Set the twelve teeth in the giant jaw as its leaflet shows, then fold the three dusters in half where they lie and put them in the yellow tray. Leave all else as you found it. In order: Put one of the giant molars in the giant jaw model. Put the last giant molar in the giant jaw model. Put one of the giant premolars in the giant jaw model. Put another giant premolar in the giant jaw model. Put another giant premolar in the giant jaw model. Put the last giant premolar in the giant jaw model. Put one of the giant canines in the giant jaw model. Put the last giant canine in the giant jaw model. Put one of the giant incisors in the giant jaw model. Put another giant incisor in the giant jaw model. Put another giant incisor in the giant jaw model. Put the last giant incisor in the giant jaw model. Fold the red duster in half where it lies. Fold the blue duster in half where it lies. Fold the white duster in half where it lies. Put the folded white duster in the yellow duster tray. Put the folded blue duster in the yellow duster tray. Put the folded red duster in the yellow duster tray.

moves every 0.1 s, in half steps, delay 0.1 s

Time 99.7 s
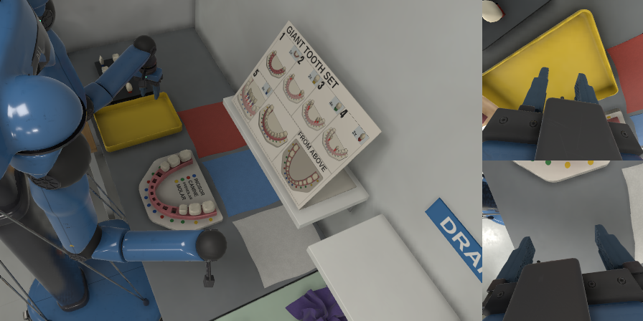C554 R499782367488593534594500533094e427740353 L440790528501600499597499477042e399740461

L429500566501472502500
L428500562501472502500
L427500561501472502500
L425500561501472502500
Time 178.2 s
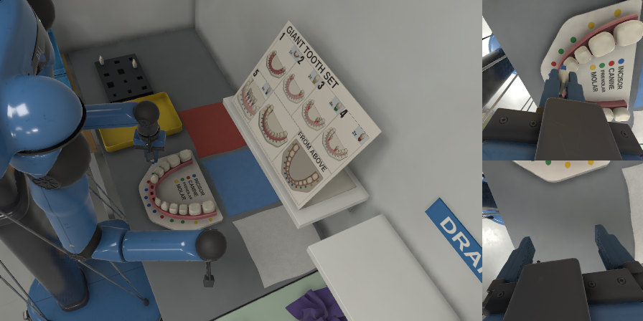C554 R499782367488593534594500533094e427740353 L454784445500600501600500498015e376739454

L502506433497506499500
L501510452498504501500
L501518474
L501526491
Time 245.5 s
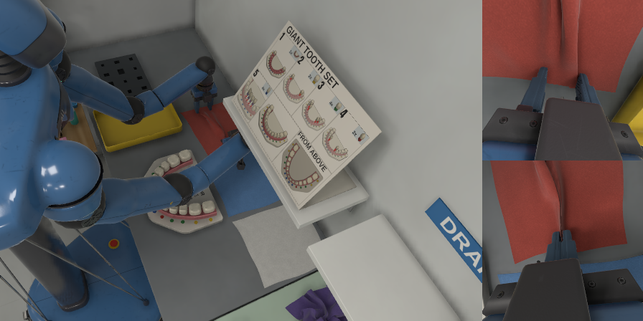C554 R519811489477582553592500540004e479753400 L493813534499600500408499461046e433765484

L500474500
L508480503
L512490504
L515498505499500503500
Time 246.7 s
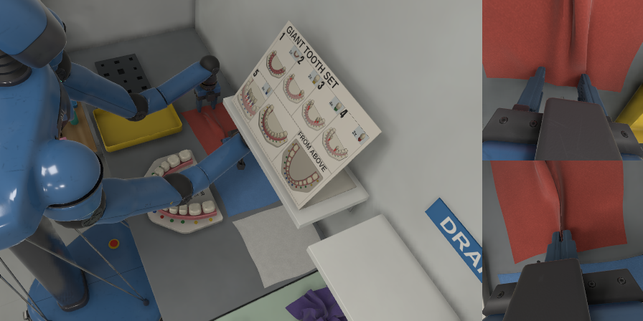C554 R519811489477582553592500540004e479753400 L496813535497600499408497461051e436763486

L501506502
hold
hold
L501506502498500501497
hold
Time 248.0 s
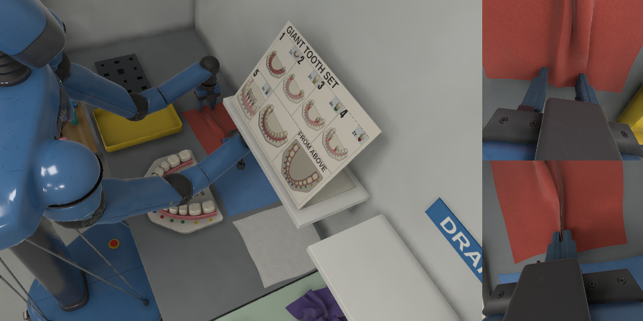C554 R519811489477582553592500540004e479753400 L496813535497600499408497460044e436763486

L499506498498500501497
hold
L500506500
L500506500500500500500
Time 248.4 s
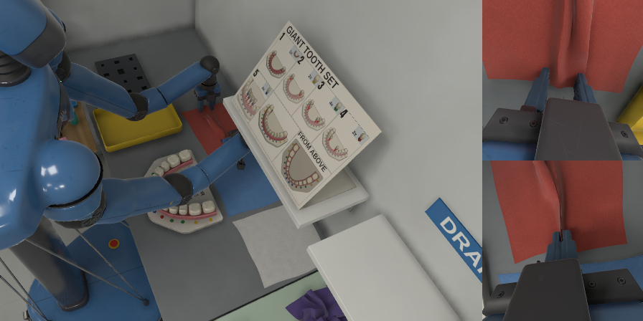C554 R519811489477582553592500540004e479753400 L496813535498600499408497460040e436763486

hold
L497506499
hold
L497506499
L497506497
L495506498
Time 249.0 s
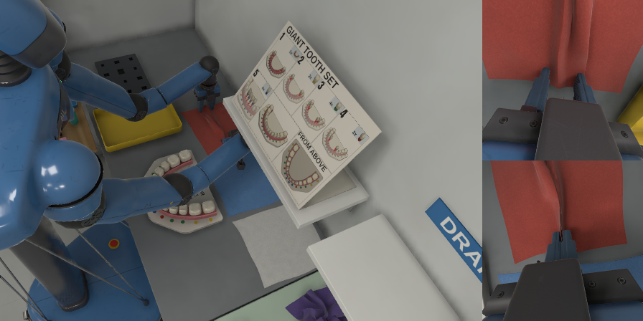C554 R519811489477582553592500540004e479753400 L496813535498600499408498460039e435763486

L495506498
L495506498
L495506498
L495506498
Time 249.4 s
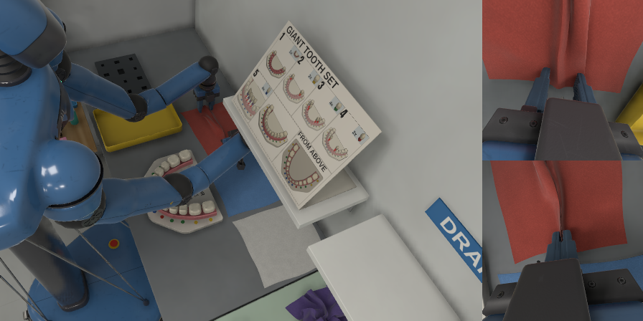C554 R519811489477582553592500540004e479753400 L495813534498600499408498460039e435763485

hold
hold
L499504498498500505540
L500502500497500508540
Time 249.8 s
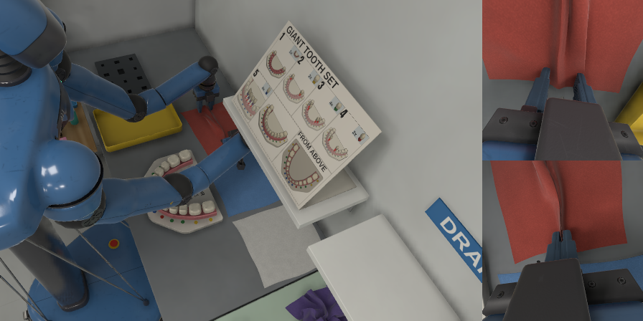C554 R519811489477582553592500540004e479753400 L495813534497600499408497460039e435764485

L500502500498500505540
L500502500499500503540
L500502500500500500540
L503504501500500500540
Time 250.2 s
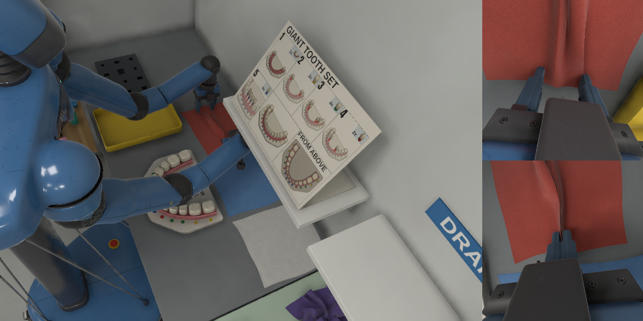C554 R519811489477582553592500540004e479753400 L495812534494600498408494460061e436762486

hold
hold
hold
hold
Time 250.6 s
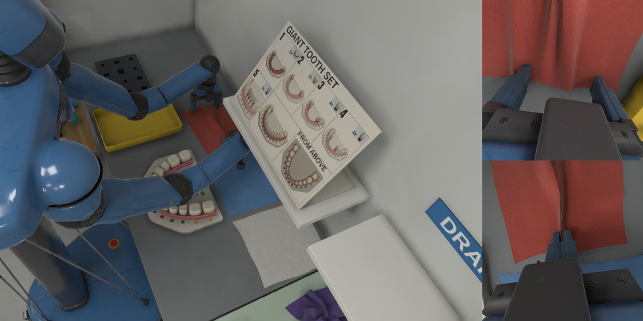C554 R519811489477582553592500540004e479753400 L495812534495600498408495460093e436762486

L504504500
L507504502
L508504503
L508504503
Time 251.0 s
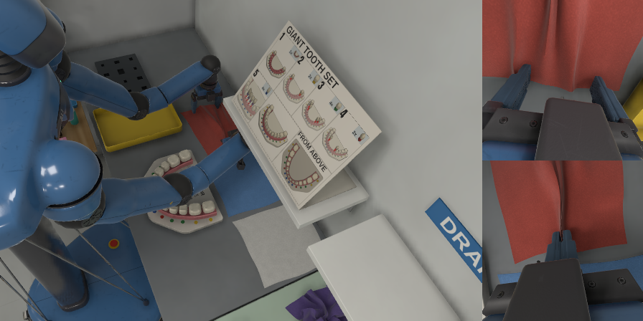C554 R519811489477582553592500540004e479753400 L496812535495600498408495460093e437762486

L510504503
L510504503
hold
hold
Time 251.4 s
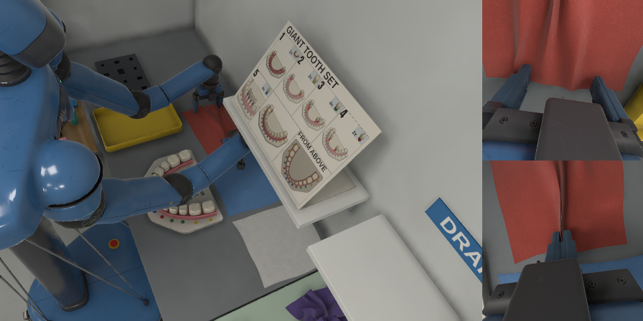C554 R519811489477582553592500540004e479753400 L497812535495600498408494460093e438761487

hold
L503504501498500501497
hold
hold
L500504500501500502497
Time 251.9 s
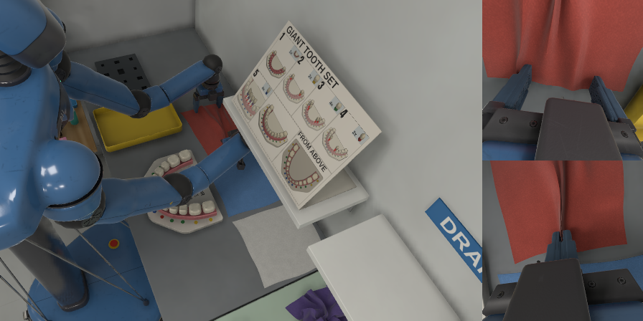C554 R519811489477582553592500540004e479753400 L497812535495600498408495460090e438761487

hold
L499504498498500501497
hold
L497504499499500503497
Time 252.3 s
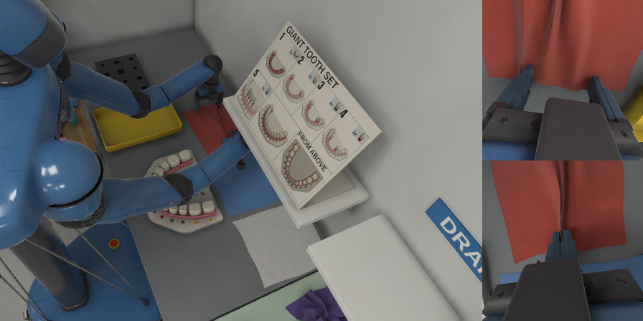C554 R519811489477582553592500540004e479753400 L497812535496600498408495460085e438761487

hold
L497504499499500503497
hold
L497504499499500503497
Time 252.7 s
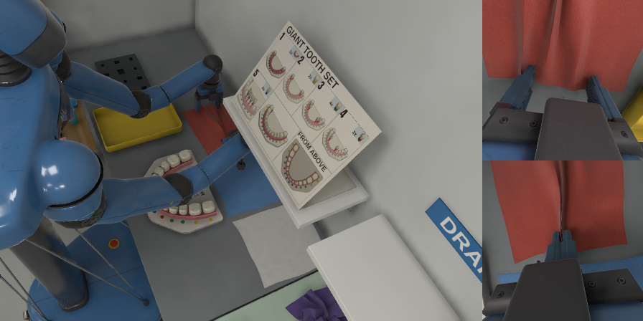C554 R519811489477582553592500540004e479753400 L497812535495600498408495460080e438761487

hold
L497504499501500502497
hold
L497504499498500501497
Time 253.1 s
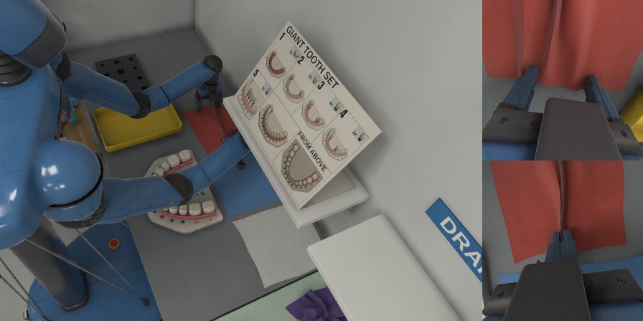C554 R519811489477582553592500540004e479753400 L497812535495600499408495460074e438761487

hold
L498502501499500503497
hold
hold
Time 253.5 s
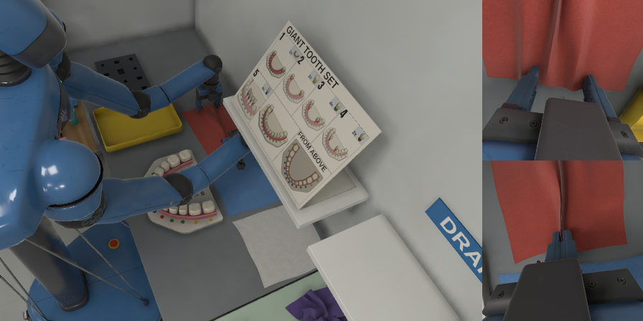C554 R519811489477582553592500540004e479753400 L497812535495600498408495461069e438761487

L500502500
hold
L503502501
L503502501499500503497
L503502501
L505502502
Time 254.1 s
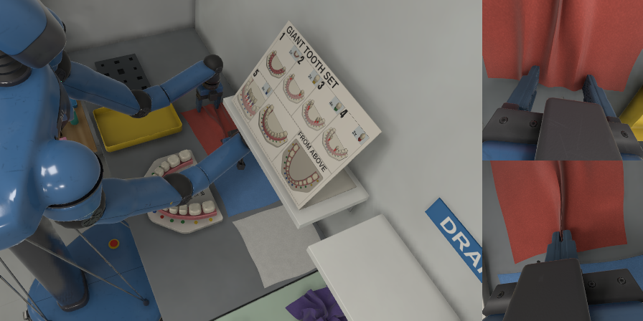C554 R519811489477582553592500540004e479753400 L497812535494600498408494461068e438760487

hold
L505502502
hold
L505502502
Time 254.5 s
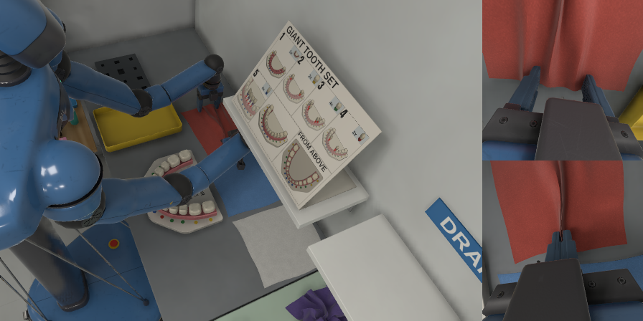C554 R519811489477582553592500540004e479753400 L498812536494600498408493461065e439760488

L505502502
L505502502
L505502502
hold
